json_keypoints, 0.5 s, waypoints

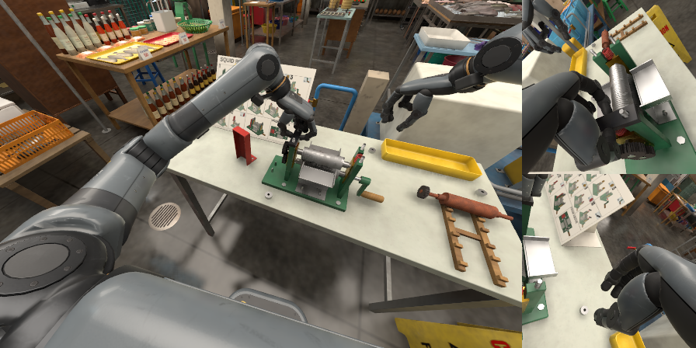R 612 -231 1040, 0 0 -100, 82 58 0, 26, tips 17 26 124, 25 68 125, 6 68 124, -13 40 66. L 558 21 977, 1 -3 -100, -10 99 -3, 8, tips 17 -30 107, 25 -63 108, 6 -45 63, -13 -42 57. Base. Head 14 50. Camera 125 19 1311, 62 16 -77, 25 -97 0
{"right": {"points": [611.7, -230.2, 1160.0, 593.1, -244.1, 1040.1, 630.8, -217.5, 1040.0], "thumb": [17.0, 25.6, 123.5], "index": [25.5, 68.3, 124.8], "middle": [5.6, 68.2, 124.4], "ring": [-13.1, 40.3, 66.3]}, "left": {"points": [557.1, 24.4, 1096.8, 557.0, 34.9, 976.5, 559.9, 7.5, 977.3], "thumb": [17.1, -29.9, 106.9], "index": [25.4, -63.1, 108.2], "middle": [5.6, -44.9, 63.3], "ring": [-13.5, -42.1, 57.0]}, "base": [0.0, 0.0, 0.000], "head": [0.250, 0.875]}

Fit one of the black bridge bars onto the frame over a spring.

{"right": {"points": [611.6, -230.2, 1160.1, 592.9, -244.0, 1040.1, 630.8, -217.4, 1040.1], "thumb": [17.1, 25.4, 123.6], "index": [24.9, 67.7, 124.8], "middle": [5.6, 67.5, 124.4], "ring": [-13.3, 40.3, 66.4]}, "left": {"points": [557.1, 24.2, 1096.7, 556.8, 37.7, 976.3, 560.3, 4.4, 977.2], "thumb": [16.7, -25.6, 107.0], "index": [25.5, -66.7, 108.5], "middle": [5.6, -45.0, 63.2], "ring": [-13.3, -41.7, 57.2]}}
